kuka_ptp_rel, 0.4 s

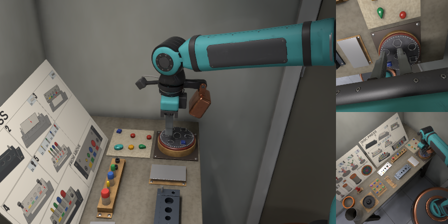R joints 7 -8 114 0 73 157, 562 -57 78, 0 0 -100, 28 -96 0, 23. Camera 331 665 619, 26 -80 -54, -94 -33 3

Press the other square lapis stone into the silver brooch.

PTP_REL {A1 -0.10, A2 9.03, A3 -8.83, A4 0.16, A5 -0.35, A6 2.25}
